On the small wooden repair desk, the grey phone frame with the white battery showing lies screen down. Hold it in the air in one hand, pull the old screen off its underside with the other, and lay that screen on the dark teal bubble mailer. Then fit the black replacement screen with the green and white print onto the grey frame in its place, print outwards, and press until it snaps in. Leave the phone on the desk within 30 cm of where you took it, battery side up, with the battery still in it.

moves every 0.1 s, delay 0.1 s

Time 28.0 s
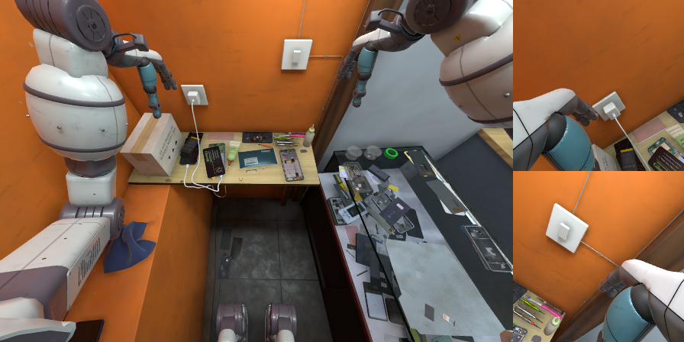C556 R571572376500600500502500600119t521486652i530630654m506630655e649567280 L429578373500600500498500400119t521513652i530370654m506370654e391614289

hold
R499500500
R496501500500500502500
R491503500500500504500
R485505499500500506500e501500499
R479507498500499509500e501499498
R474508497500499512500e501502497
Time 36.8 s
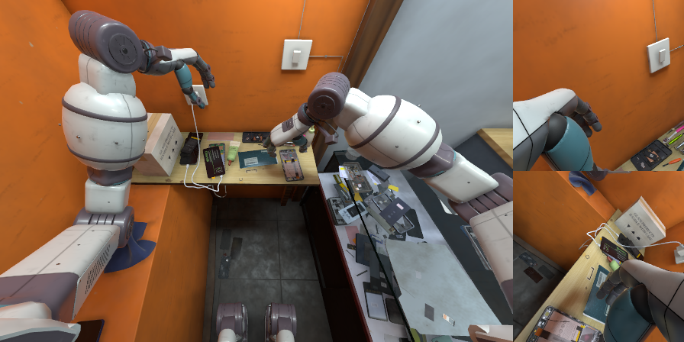C556 R530622355520596518402520502082t521507653i530609655m506610655e634590285 L459578379530594514479520404066t521485653i530399655m506399654e396620286

R511510502488493511500
R510514502489494510500
R507519501491495508500
R504521501495497504500
R501520500
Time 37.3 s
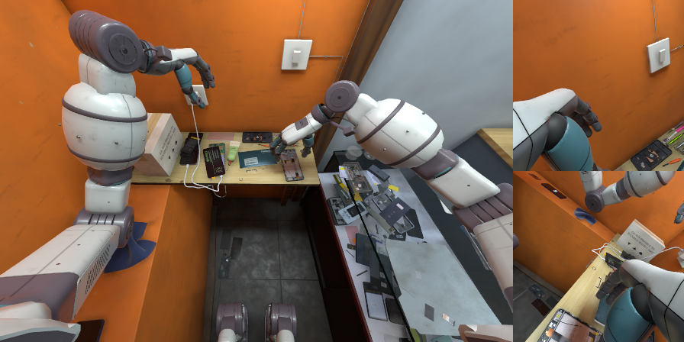C556 R534629355500600500401500489082t521507653i530609655m506610655e634594281 L459578379530594514479520404066t521485653i530399655m506399654e396620286

R500511500500500500500
hold
R500500500
hold
R501501500
R503503500
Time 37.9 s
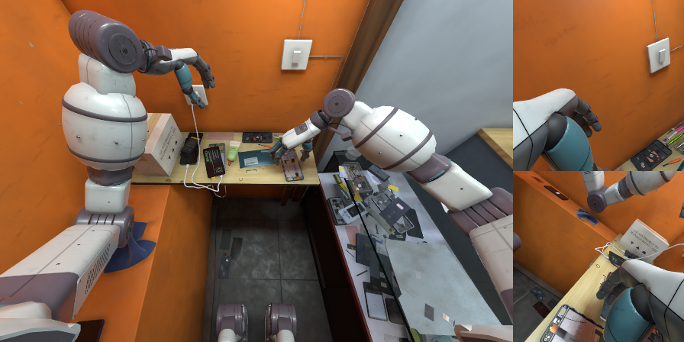C556 R534634355500600500401500489082t521507653i530609655m506610655e634595281 L459578379530594514479520404066t521485653i530399655m506399654e396620286

R505506501
R506508501
R507508501500500501500
R507509501
R507509501
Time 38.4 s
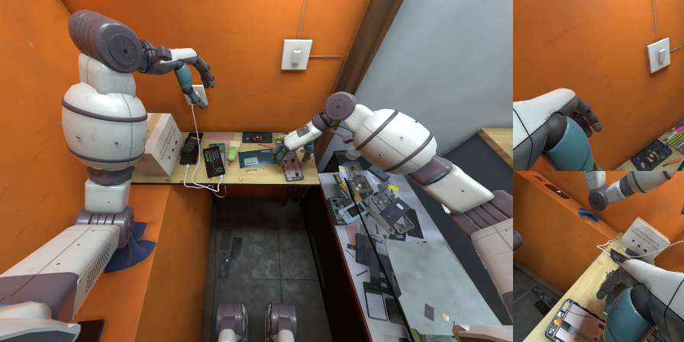C556 R537637355499600500401499489082t521507653i530609655m506610655e635596278 L459578379530594514479520404066t521485653i530399655m506399654e396620286

R505510501
R504511501
R502511500
R500509500
R500507500
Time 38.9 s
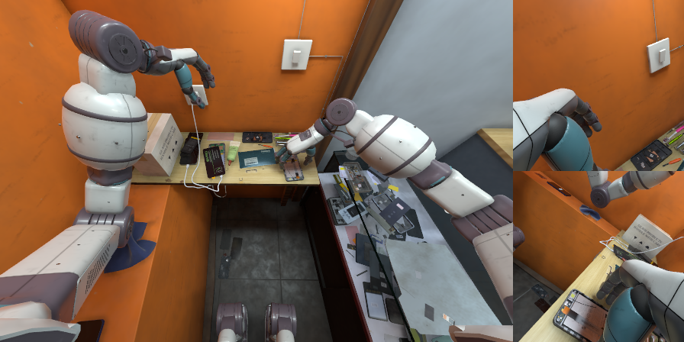C556 R539643355499600500401499489082t521507653i530609655m506610655e635597277 L459578379530594514479520404066t521485653i530399655m506399654e396620286

R500505500
hold
hold
hold
R500502500
R500503500
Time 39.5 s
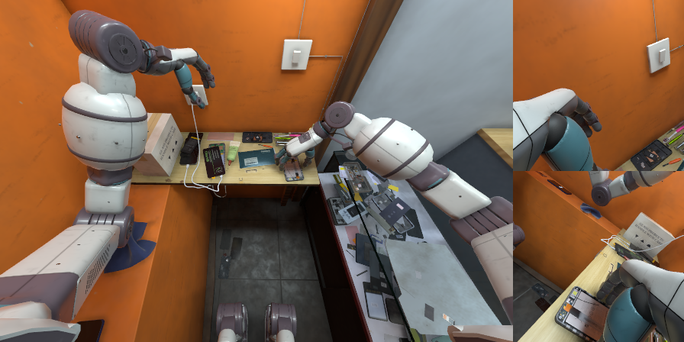C556 R539644355499600500401499489082t521507653i530609655m506610655e635598277 L459578379530594514479520404066t521485653i530399655m506399654e396620286

hold
R500502500
Re502498500
hold
hold
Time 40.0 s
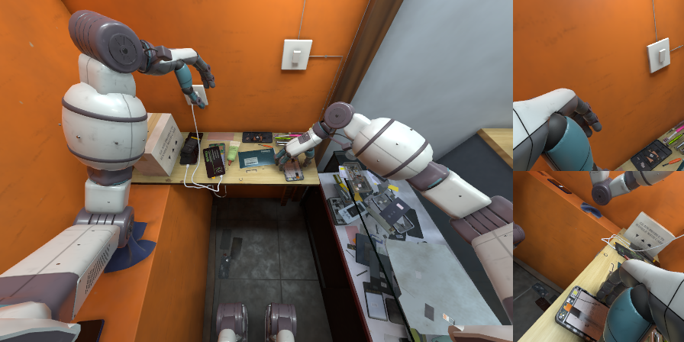C556 R539645355500600500401500489082t521507653i530609655m506609654e635597277 L459578379530594514479520404066t521485653i530399655m506399654e396620286

R500503500
R500505500
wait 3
R501500500
R501496500t500501500i500498500m500498500
Rt500504500i500499500m500494500
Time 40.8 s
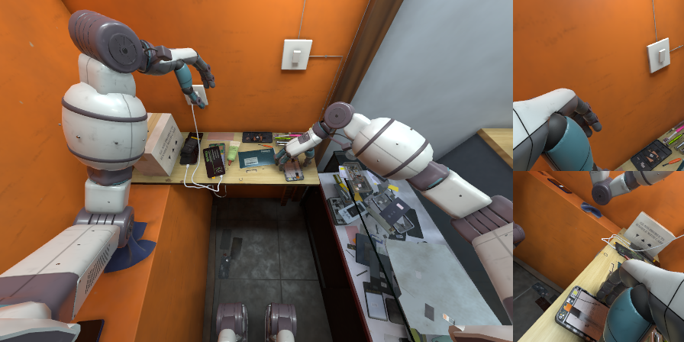C556 R539645355500600500401500489083t521507653i530609655m506609654e636597277 L459578379530594514479520404066t521485653i530399655m506399654e396620286

Rt500508500i501500500m500491500
Rt500510500i500501500m500490500
Rt500511500m500502500
Rt500510500
R500500500t500502500i500496500m500497500
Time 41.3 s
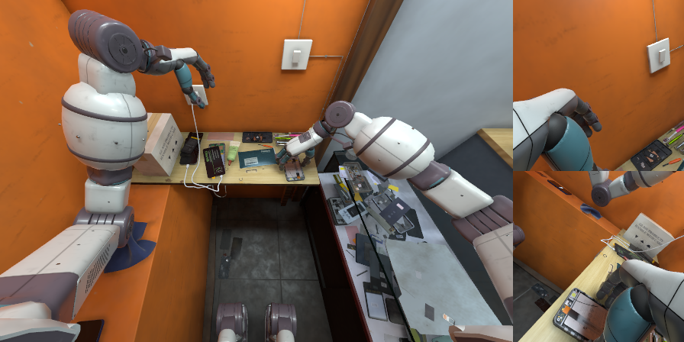C556 R539644355499600500401499489070t521516654i530609655m506604655e636597277 L459578379530594514479520404066t521485653i530399655m506399654e396620286

Rt500501500
Rt500501499i500495500
Rt500504499i500497500
Ri500497500m500494499
Ri500497500
Rt500503500i500497500m500494499
